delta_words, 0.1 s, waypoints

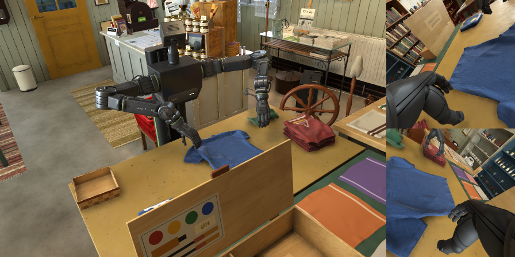R -65 762 1123, -1 100 0, 95 0 -30, 49, tips 13 9 104, 17 70 105, 4 70 105, -10 71 102, -23 72 92. L 282 764 1285, 0 100 0, 7 0 100, 49, tips 13 -9 104, 17 -70 106, 4 -70 105, -11 -70 103, -23 -73 91. Base. Camera 888, -4 52 86, 100 8 0

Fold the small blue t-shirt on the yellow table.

R right 27 down 1 away 25 ccw 4 open 1t500500500i500500500m500500500r500500500l500500500 L right 5 down 3 near 13 ccw 1 open 1t499501501i500500500m500500500r500500500l500500500 B500500500
